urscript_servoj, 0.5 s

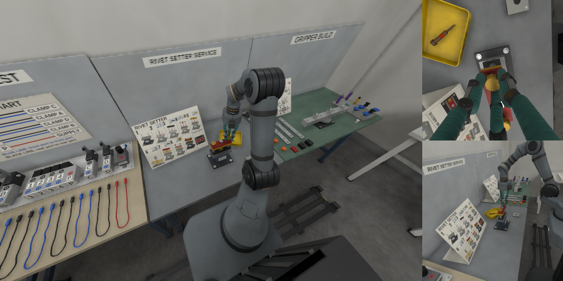R joints 49 -37 21 111 -15 55 -147, 489 -185 198, 0 0 -100, -86 -50 0, 26. Torso joints 792. Camera 11 138 823, 60 -26 -75, -40 -92 0
servoj([0.8492, -0.6447, 0.3658, 1.9450, -0.2554, 0.9639, -2.5581])
rq_move(203)
set_torso([0.792])

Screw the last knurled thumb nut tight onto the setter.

servoj([0.7904, -0.5640, 0.3554, 1.9730, -0.2521, 0.9431, -2.0307])
rq_move(222)
